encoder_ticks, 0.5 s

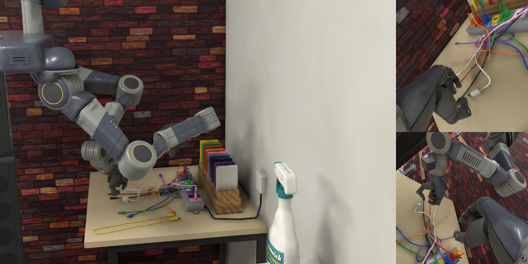R joints 34 52 -60 72 106 -98 -107, 442 -57 192, 1 51 -86, -69 63 36, 9, tips 15 29 124, 16 64 126, 6 43 74, -10 40 66, -21 39 60. L joints -20 72 -127 94 -117 100 -3, 286 25 30, 6 7 -100, -65 -76 -9, 13, tips 17 -27 106, 17 -67 108, 6 -43 74, -10 -40 66, -21 -39 60. Torso joints 645. Base. Camera -71 -1752 739, 34 91 -26, 94 -35 -1
2430,2636,1362,2862,3258,932,831,9,15,29,124,16,64,126,6,43,74,-10,40,66,-21,39,60,1824,2863,607,3120,714,3180,2019,13,17,-27,106,17,-67,108,6,-43,74,-10,-40,66,-21,-39,60,645,0,0,2048

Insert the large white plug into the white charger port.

2415,2615,1396,2864,3245,881,446,9,15,29,125,15,64,126,6,43,74,-10,40,66,-21,39,59,1824,2864,607,3121,714,3181,2019,13,17,-27,106,18,-67,107,6,-43,74,-10,-40,66,-21,-39,60,644,0,0,2048
